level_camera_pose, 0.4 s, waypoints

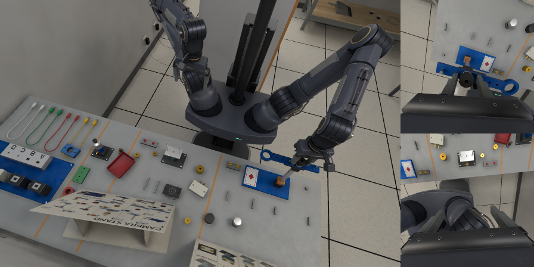R 8 648 649, 0 100 0, -96 0 29, 110. L 430 732 350, 2 100 0, -100 2 8, 44. Base. Camera 1002, 6 85 53, 100 -7 0
R502662412500600500404500529110 L607683338502600500400502508044 B500500500

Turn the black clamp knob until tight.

L608683338501600500431501428044
